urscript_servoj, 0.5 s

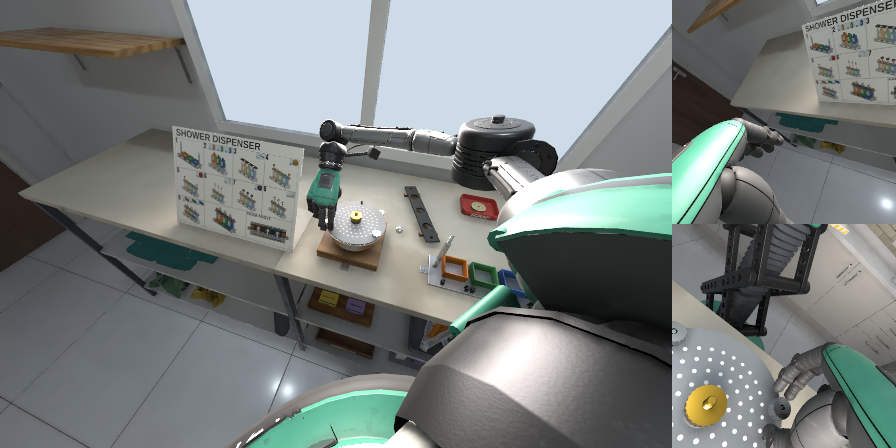R joints 81 49 -92 70 120 -93 -114, 456 -266 112, 0 -1 -100, -69 72 -1, 32, tips 15 23 125, 24 70 125, 6 70 125, -10 40 66, -21 39 60. L joints 91 66 -54 132 80 -100 60, 380 196 391, 0 0 -100, -100 0 0, 96, tips 15 12 123, 21 -106 124, 4 -106 125, -13 -107 122, -28 -104 102. Torso joints 355. Base. Head -32 45. Camera 82 -44 553, 58 -37 -73, -53 -85 2
servoj([1.4123, 0.8513, -1.6037, 1.2257, 2.0952, -1.6224, -1.9943]) # right
rq_move(169) # right
set_thumb([0.015, 0.023, 0.125]) # right
set_index([0.024, 0.070, 0.125]) # right
set_middle([0.006, 0.070, 0.125]) # right
set_ring([-0.010, 0.040, 0.066]) # right
set_little([-0.021, 0.039, 0.060]) # right
servoj([1.5880, 1.1569, -0.9440, 2.3086, 1.3901, -1.7434, 1.0552]) # left
rq_move(0) # left
set_thumb([0.015, 0.012, 0.123]) # left
set_index([0.021, -0.106, 0.124]) # left
set_middle([0.004, -0.106, 0.125]) # left
set_ring([-0.013, -0.107, 0.122]) # left
set_little([-0.028, -0.104, 0.102]) # left
set_torso([0.355])
set_base([0.000, 0.000, 0.0000])
set_head([-0.5565, 0.7848])

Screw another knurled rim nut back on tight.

servoj([1.4127, 0.8501, -1.6043, 1.2247, 2.0934, -1.6227, -1.9922]) # right
rq_move(215) # right
set_thumb([0.015, 0.033, 0.125]) # right
set_index([0.024, 0.063, 0.125]) # right
set_middle([0.006, 0.062, 0.125]) # right
set_ring([-0.010, 0.040, 0.065]) # right
set_base([0.000, 0.000, -0.0003])
